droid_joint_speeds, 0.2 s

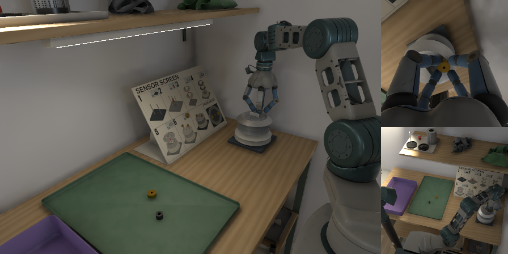R joints 68 -31 29 77 0 75 126, 475 -421 134, 0 0 -100, -96 -29 0, 28, tips 0 -24 155, 25 0 156, 0 23 155, -22 0 155. Torso joints 593. Base. Camera 119 498 532, 55 -71 -45, -80 -60 -3

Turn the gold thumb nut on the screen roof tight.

[0.00, 0.00, 0.00, 0.01, 0.00, 0.00, 0.00, 0.84, 0.000, 0.006, -0.004, 0.000, 0.000, 0.000, 0.000, 0.000, 0.000, 0.000, 0.000, 0.000, 0.000, 0.000, 0.000, 0.00]
